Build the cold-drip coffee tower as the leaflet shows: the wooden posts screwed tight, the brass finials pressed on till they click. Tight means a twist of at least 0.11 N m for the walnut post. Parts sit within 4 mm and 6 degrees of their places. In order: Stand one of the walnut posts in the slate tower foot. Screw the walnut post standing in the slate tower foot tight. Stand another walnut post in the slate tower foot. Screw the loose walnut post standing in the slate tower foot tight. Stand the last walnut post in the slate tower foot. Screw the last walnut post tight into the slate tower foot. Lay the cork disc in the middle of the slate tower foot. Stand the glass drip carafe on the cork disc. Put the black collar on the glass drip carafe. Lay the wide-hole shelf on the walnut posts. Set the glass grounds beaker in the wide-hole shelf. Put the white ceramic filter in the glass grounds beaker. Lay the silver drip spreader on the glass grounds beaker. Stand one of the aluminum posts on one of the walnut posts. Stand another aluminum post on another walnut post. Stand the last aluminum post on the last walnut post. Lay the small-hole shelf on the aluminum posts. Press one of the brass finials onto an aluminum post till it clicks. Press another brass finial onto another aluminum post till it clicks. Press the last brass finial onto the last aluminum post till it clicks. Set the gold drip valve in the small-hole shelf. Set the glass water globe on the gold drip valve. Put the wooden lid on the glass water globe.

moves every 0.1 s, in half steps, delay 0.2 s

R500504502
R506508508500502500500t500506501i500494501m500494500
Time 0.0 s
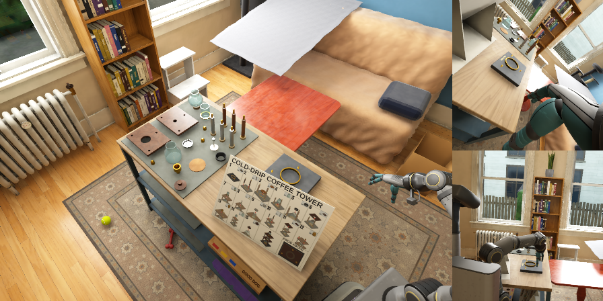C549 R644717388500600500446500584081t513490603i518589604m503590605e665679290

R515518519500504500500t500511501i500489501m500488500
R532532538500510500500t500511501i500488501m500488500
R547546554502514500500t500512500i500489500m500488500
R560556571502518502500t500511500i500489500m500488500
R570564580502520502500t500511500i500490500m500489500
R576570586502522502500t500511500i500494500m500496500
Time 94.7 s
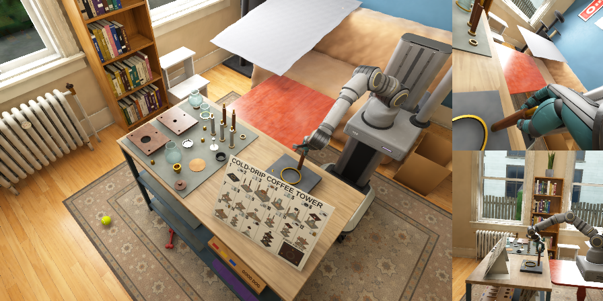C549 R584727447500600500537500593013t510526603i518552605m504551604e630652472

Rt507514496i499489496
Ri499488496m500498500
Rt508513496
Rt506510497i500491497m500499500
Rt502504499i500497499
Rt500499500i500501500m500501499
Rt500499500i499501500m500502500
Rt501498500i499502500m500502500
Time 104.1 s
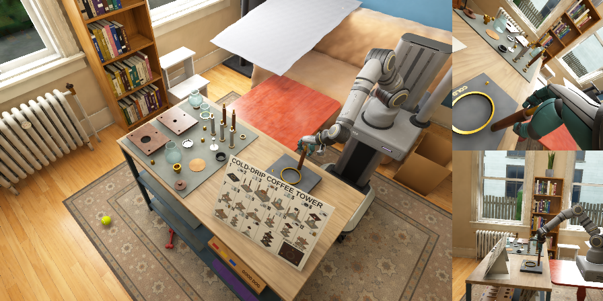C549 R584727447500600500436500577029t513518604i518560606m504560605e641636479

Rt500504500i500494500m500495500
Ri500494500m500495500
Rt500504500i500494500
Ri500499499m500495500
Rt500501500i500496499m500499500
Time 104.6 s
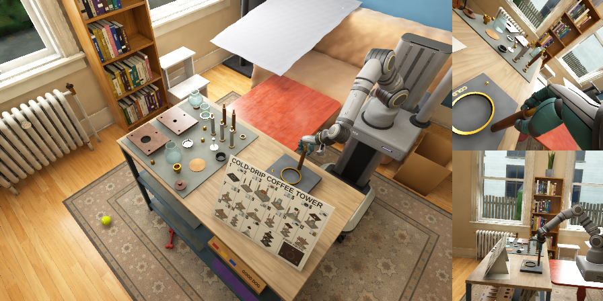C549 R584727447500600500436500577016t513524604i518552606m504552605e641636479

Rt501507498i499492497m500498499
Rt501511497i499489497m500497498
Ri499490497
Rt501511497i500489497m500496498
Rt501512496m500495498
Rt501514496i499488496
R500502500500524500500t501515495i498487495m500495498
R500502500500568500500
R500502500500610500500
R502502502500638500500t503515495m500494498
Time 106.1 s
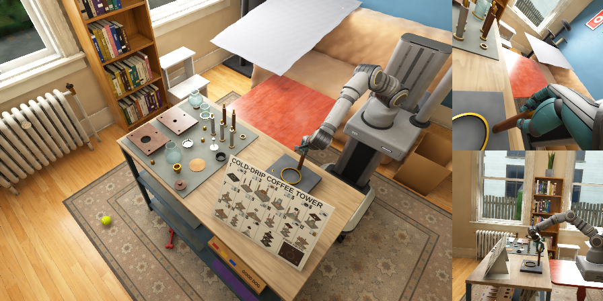C549 R583727448499600500528500596010t513528604i517546604m503553606e630652472

Rt497509497i500494498m500487495
Rt497508497i500492497m500490497
hold
R500502498500500500500t497509497
hold
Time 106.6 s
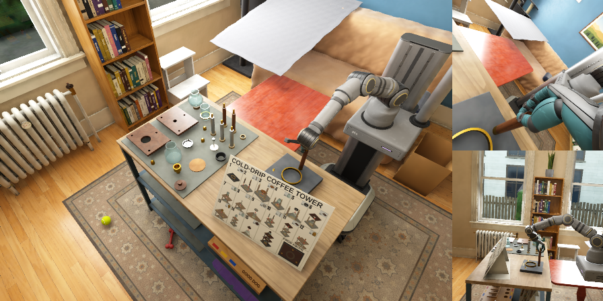C549 R584727448500600501552499585002t517533603i518542604m503553606e628655472

hold
Rt498510496i499493497m501489496
R500502500500500500500
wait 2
R500502498
R500502500i499494497
Rt498509496i499495497
Rt497510496i498494497
Rt497509496i498495498
hold
R500502496t497508496i500496498m500491496
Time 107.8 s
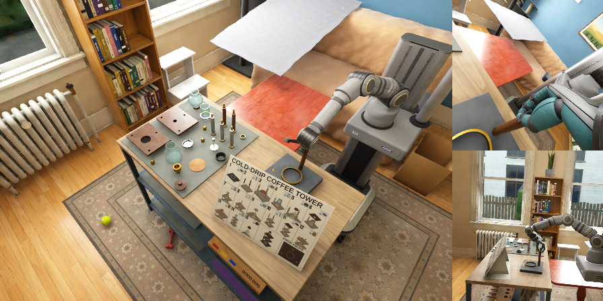C549 R584727449500600501553499585001t517533603i517542604m504552606e628655472

R502502492t497499499i501505501m500498498
R505502488498498502500t496488501i501517502m500506499
Rt496483502i501518502m500509499
Rt496483502i500517501m500508499
Rt498491501i500508500
Rt499497500m500502500
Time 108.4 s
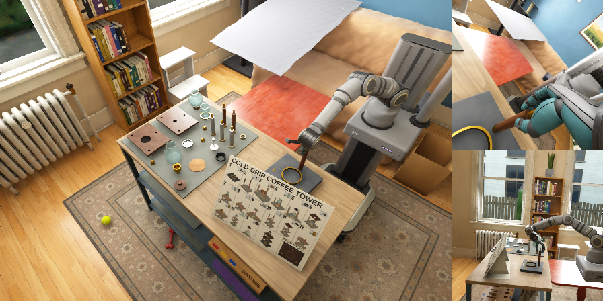C549 R585727447500600500552500586028t513519604i518559606m503560605e628655472

Rt500501500
Ri500499500
Rt500502500
R498502502500486500500
R498502502500452500500t500501500
R498504500500420498500
R500502500500398500500
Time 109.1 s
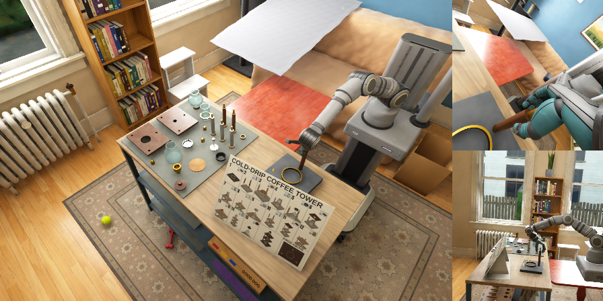C549 R584727447500600500546500589032t512517604i518562606m503562605e629654472

R500502500500390500500
R500502500500388500500
R500502500500388500500
R498502500500388500500
R500502500500402500500
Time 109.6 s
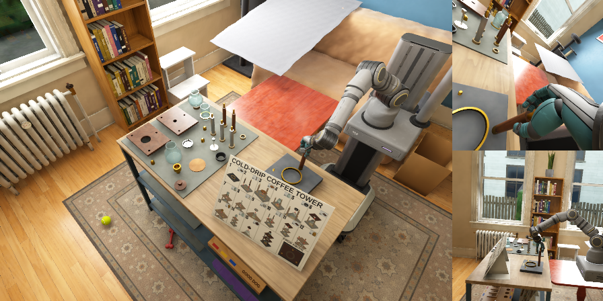C549 R584727447500600500475500597031t512518604i518561606m503562605e636642475

R500500500500434500500
R502502500
hold
hold
hold
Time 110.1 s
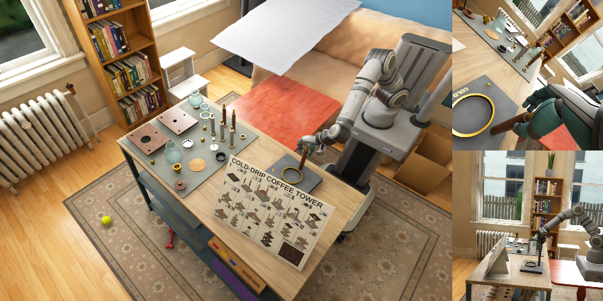C549 R584727447500600500436500577031t512518604i518561606m503562605e641635480

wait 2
R502502500t500504500i500494500m500495500
R506502498
Rt500504500i500493500m500495500
Rt500504500i500493500m500495500
Rt500504500i500493500m500495500
R500502500500508500500t500504500i500493499m500495500
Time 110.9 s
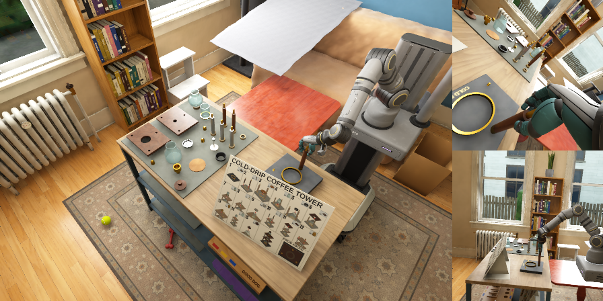C549 R585727447500600500436500577020t513522604i518554606m503556605e642635480

R500502502500546500500t500499500i500494499m500495500
R502502504500590500500i500498499m500495500
R502504504500628500500
R504504502500644498500t501509498i499495498m500499499
R504504500500650498500t502515496i499491497m500498498
